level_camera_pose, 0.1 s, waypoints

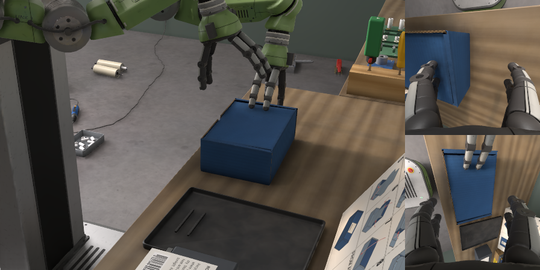R 76 467 1185, 31 94 -13, 87 -34 -37, 126, tips 18 -74 147, 18 74 147, -18 74 147, -18 -74 147. L 170 591 1310, -13 94 -32, 36 35 87, 126, tips 19 74 147, 18 -73 147, -18 -75 146, -18 74 146. Base. Camera 1409, 0 46 89, 100 -1 0
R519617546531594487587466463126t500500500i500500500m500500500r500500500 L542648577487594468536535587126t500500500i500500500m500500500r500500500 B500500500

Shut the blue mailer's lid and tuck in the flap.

R519617545532594486586465463126t500503500i500497500m500498500r500503500 L543647577487594468536534587126t500497500i500503501m500504500r500496500
